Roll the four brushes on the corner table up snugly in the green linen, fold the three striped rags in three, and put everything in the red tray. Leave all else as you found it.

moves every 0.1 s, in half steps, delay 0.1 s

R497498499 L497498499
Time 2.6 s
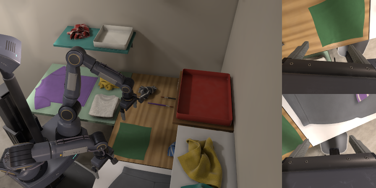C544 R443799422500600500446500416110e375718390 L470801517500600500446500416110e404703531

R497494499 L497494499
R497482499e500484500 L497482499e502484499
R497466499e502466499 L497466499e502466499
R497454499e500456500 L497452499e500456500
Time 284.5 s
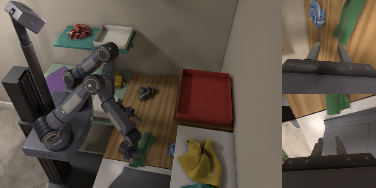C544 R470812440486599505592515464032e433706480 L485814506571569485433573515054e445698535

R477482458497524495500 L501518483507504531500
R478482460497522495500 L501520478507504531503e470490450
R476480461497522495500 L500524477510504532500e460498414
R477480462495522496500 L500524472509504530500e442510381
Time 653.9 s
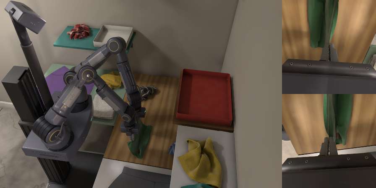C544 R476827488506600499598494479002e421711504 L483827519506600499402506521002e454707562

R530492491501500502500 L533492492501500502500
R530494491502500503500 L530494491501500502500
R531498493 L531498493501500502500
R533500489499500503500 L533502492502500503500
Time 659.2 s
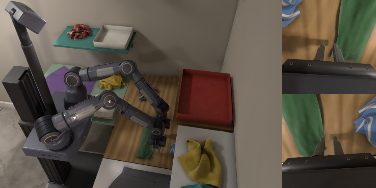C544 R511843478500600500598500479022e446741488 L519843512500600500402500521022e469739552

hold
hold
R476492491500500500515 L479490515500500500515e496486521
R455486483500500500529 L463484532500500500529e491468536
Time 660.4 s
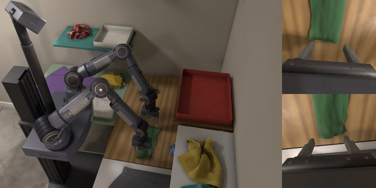C544 R489836470500600500598500479080e438721490 L502835529501600499402501521079e462722568

hold
hold
R503506501499500503496 L503506493501500502496
R508514502 L506514491502500503500
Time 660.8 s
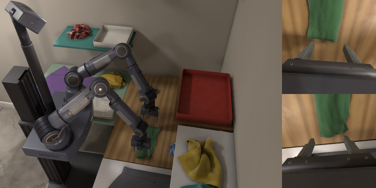C544 R489836470500600500598500479080e438720490 L501835530500600500402500521079e461721569

R513520502500500504500 L509520488501500506500
R514520503502500503496 L509522488
R510522501502500503500 L508520490502500503500
R505520501502500503496 L505518492502500503496
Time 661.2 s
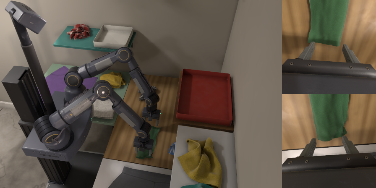C544 R492840471497600501598503479072e441726490 L504840527497600500402497521075e464726567

R503516501 L501516495
R500514500501500502496 L499514498500500500496
R499514498 L500514500500500500500
R499514498500500500496 L500514500501500502496
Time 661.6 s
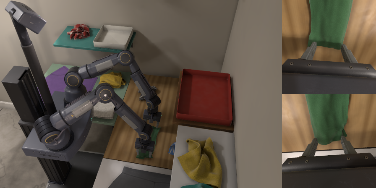C544 R493844471495600502598505479064e443730489 L504844527495600501402495521067e466730565

R499512498 L499512498
R497510499501500502496 L497510499500500500496
R497510499 L497508499500500500500
R499508498500500500496 L498508501500500500496
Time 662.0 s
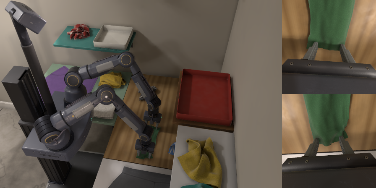C544 R493847471494600502598506479056e444732489 L505847527494600501402494521059e467733564

R499506498500500500500
R497502499500500500496 L499502498500500500496
R497500499
R498498501500500500496 L497500499501500502496
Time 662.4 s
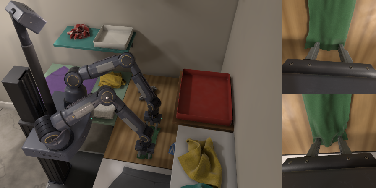C544 R493848471494600502598506479048e444734489 L505848527494600501402494521051e467734564

hold
R499500498500500500496 L497498499500500500496
hold
R499498498500500500496 L499498498500500500496
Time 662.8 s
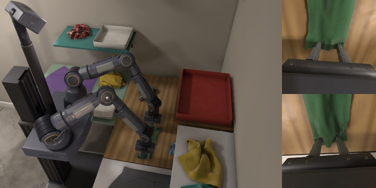C544 R493848471493600502598507479040e444734489 L505848527493600501402493521043e467734564

hold
R497498499500500500496 L497500499500500500496
hold
R497498499500500500496 L497498499499500498496
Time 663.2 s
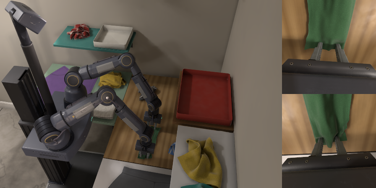C544 R493848471493600502598507479032e444734489 L505848527493600501402493521035e467734564

hold
R499500498499500498496 L497498499500500500496
R499500498
R497498499499500498496 L499498498501500497496
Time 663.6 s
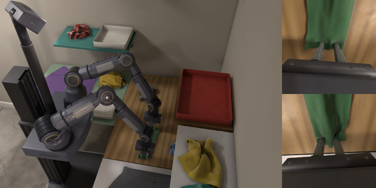C544 R493848471494600501598506479024e444734489 L504848527493600501402493521027e467734564

R497498499
R497498499502500499496 L497498499500500500496
L498498501500500500500
R499500498500500500496 L500498500499500498496
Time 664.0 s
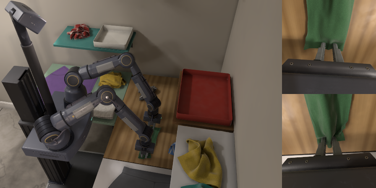C544 R493848471494600502598506479016e444733489 L504848527494600501402494521019e467734564

R497500499499500498500
R497498499499500498497 L497498499500500500496
hold
L497498499502500499497
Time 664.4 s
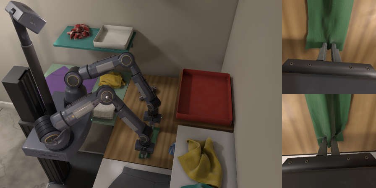C544 R492848471495600501598505479009e444733490 L504848527495600501402495521012e467734564

R499500498500500500497
L499498498499500498497
hold
L497500499500500500500
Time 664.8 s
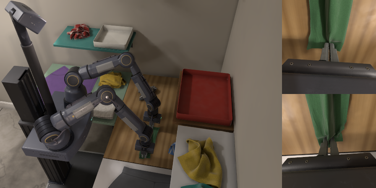C544 R493848471495600501598505479006e444733490 L505848527495600501402495521002e467733564

hold
L497498499500500500497
hold
hold
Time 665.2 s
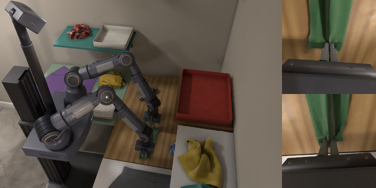C544 R493848471495600501598505479006e444733490 L504848527495600501402495521002e467733564

L498500501500500500506
hold
hold
hold
hold
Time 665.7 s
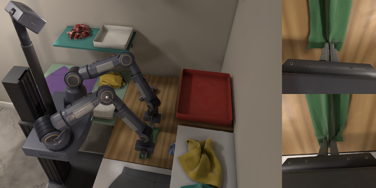C544 R493848471495600501598505479006e444733490 L504848527495600500402495521002e467733564

hold
L499498498502500499510
L499498498502500499505
L498496497500500500500
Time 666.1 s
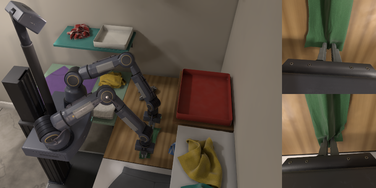C544 R493848471495600501598505479006e444733490 L505848527495600501402495521012e467733564

L497496499500500500497
L498494501500500500505
L497490499
L497486499500500500517
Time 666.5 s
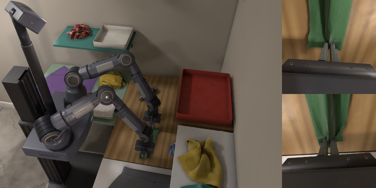C544 R493848471495600501598505479006e444733490 L504847527495600501402495521013e467733564

L496482500
L497482502500500500506
L497486499
L497490499
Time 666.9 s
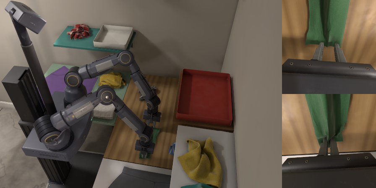C544 R493848471495600501598505479006e444733490 L504844527495600501402495521029e466731565

hold
hold
hold
L499502498
L499506498
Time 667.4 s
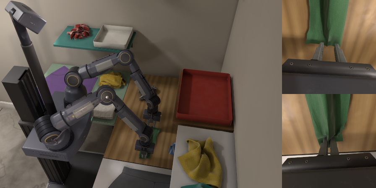C544 R493848471495600501598505479006e444733490 L504843527495600501402495521029e466730565

L499510498
L499510498
L496512498
L496512498
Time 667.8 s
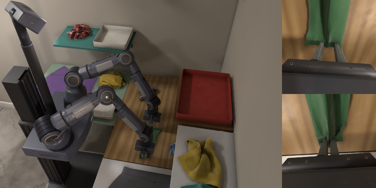C544 R493848471495600501598505479006e444733490 L504846527495600501402495521029e466731565

L498512497
L499508498
L499506498
L497504499
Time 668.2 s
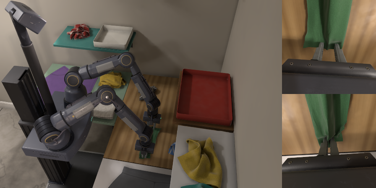C544 R493848471495600501598505479006e444733490 L504848526495600501402495521029e467733564

hold
hold
hold
L497502499500500500496
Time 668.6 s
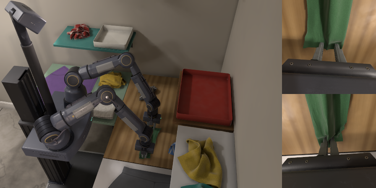C544 R493848471495600501598505479006e444733490 L504849526495600501402495521029e467733564

hold
hold
hold
L496502498500500500496
hold
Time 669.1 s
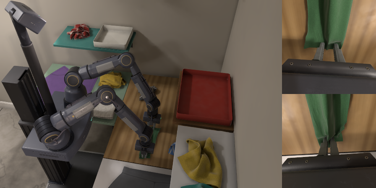C544 R493848471495600501598505479006e444733490 L504849526496600501402495521025e467733564

L497502499499500498496
hold
L496502500502500499496
hold
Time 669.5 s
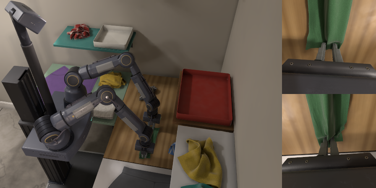C544 R493848471495600501598505479006e444733490 L504849526496600500402496520017e467733564

L497502499500500500496
hold
L497502499499500498497
hold
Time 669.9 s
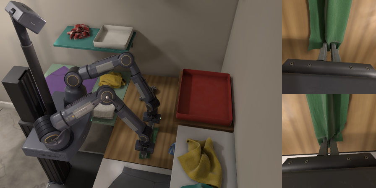C544 R493848471495600501598505479006e444733490 L504849526496600501402496520010e467733564

L498502501500500500497
hold
hold
hold
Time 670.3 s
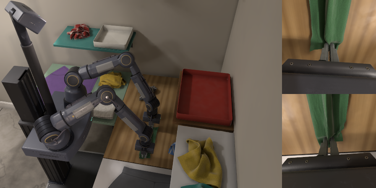C544 R493848471495600501598505479006e444733490 L504848526497600500402497520003e467733564

hold
L498502501502500499506
hold
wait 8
R497496499 L498498501
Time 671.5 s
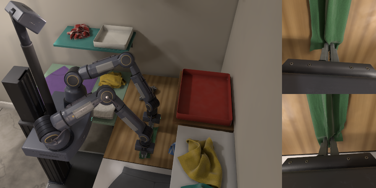C544 R493848471495600501598505479006e444733490 L504849526497600500402497520003e467733564

R498492501 L497492499
R498488501 L497488499
R497488499501500497500 L497486499
R497488499 L496486498
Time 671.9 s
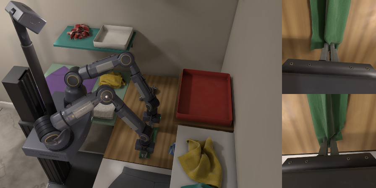C544 R493847471495600501598505479006e443732490 L504847526497600501402497520003e467732564

R498488501 L498488497
R498488501 L498488497
R498488501 L499486498
R498488501 L499486498
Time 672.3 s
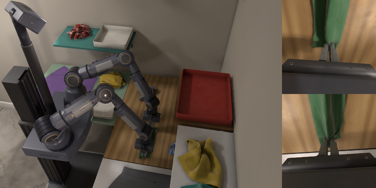C544 R492845471496600501598504479006e443730490 L504845526497600501402497520003e466730564

R497490499499500498500 L498486497
R497490499 L498486497
R497490499 L497488499
R498492501 L497492499
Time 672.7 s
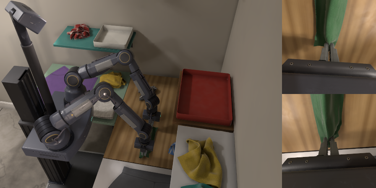C544 R492843471497600501598503479006e442729491 L504842526497600501402497520003e465728564

hold
hold
hold
hold
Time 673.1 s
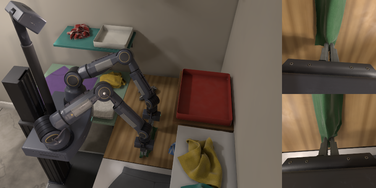C544 R492842472497600501598503479006e441728491 L504842526497600501402497520003e465728564

R496494498 L497494499
R493488497501500497500e497486495 L495488499
R493482497e496482493 L493482497499500498500
R492482498499500498500 L492480495
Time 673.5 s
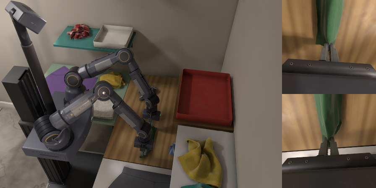C544 R492840471498600501598502479006e441727491 L503840526497600501402497520003e465727564

R493480497499500498500 L492480495499500498500
R492480495 L491480496501500497500
R490480495 L491480496
R489480497499500498500 L491480496499500498500
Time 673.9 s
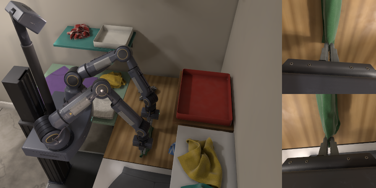C544 R491836471499600500598501479006e439723491 L502836525499600500402499520003e463723565

R489482497 L491482496499500498500
R488484496501500497500 L488484496
R485486490 L486486492
R484488489 L483486487
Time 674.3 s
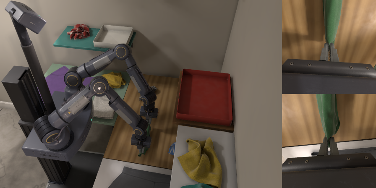C544 R489833470500600500598500479006e437719491 L500833524500600500402500520003e462720565

R479490485 L479488485
R475488482 L475490482
R472488482 L474490483e496492498
R474490481 L472490482
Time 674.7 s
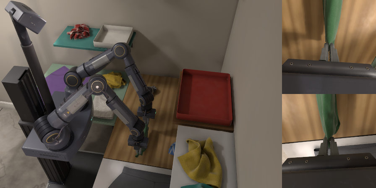C544 R484831467500600501598500479006e435715489 L496831521500600500402500520003e460717563

R476492484 L476490484
R479494485 L479492485
R488496491 L488494491
R493498497
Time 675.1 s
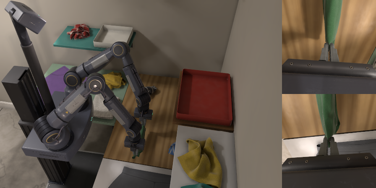C544 R480829464500600501598500479006e434712488 L491829518500600500402500521003e459715562

hold
L497500499499500498500
L497500499
hold
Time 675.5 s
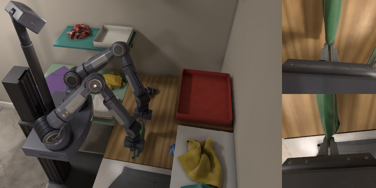C544 R480829464500600500598500479006e434711488 L491829518500600500402500521003e459714562

hold
hold
R485498490 L485498490
R470498481 L471498483
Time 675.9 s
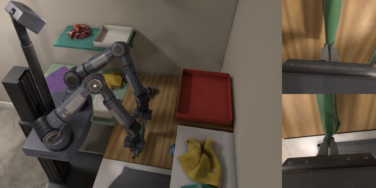C544 R479829463500600500598500479006e434711488 L491829517500600500402500520003e459714562

R459498475 L459498475
R456498473 L456498473
R453498472 L452498471
R449500470e497478469 L448498468
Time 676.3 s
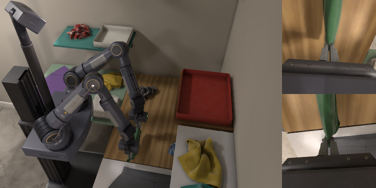C544 R471829458500600501598500479006e433708484 L483829512501600500402501521003e458712558

R447500467e497476464 L445498468
R444498466e496478463 L445500468
R443498467e495478461 L444500466
R442500465e496480455 L443498467
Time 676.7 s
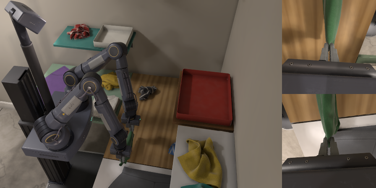C544 R460829451500600501598500479006e431702477 L472829505501600500402501520003e456708551

R444500466e497482453 L443498467
R445498468e496482451 L445498468
R446498469498500501500e495484449 L446500469
R448500473e493486450 L448500473
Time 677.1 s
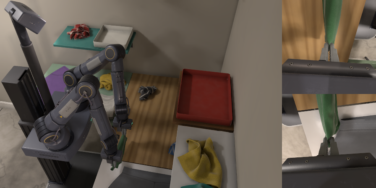C544 R448829444500600500598500479006e430698466 L460829498501600500402501521003e453706543

R452500475e494488452 L452500475
R458498477e494490455 L458498477
R464498482e494492459 L464498482
R467500487e494494464 L466498486
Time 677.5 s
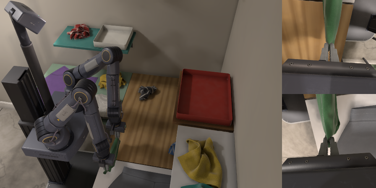C544 R439829439500600500598500479006e429695455 L450829493500600500402500521003e450704535

R470500490e495496465 L470500490
R474502492e496500467 L474504492
R475506494e499504463 L475506494
R475510494e500506458 L476508496
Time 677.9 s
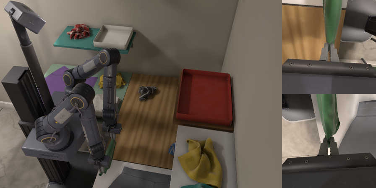C544 R433830436500600500598500479006e427694447 L445830490500600500402500521003e448703530

R478512495e502510457 L479510496
R482512497e501510460 L482512497
R487510498e503512466 L486512497
R493510500e504512472 L490512499
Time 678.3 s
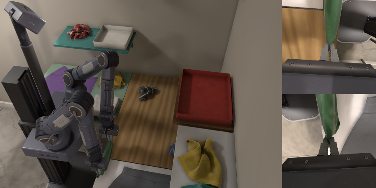C544 R429833435500600500598500479006e428695438 L441832489500600500402500521003e446704525

R497512499e507514477 L497512499
R502512499500500500500e508514483 L502512499
R504512500e510514489 L506512499
R509512499e511514495 L509512499
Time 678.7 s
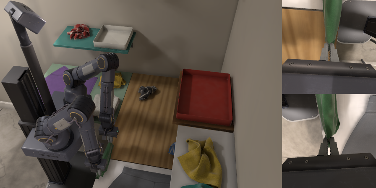C544 R429835435500600500598500479006e429698433 L441835489500600500402500521003e447705522

R512512500e513514499 L513512499
R513512499e513514502 L513512499
R513512499e514514503 L513512499
R512512497e514514503 L513512499
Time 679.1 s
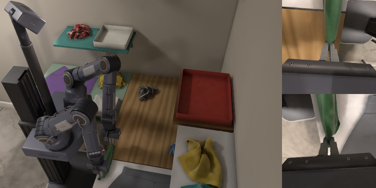C544 R432838434500600500598500479006e432701432 L443838488500600500402500521003e449708521

R511512498e513514502 L513512499
R511512498e513514502 L511512498
R513512499e512514504 L511512498
R513512499 L513512499
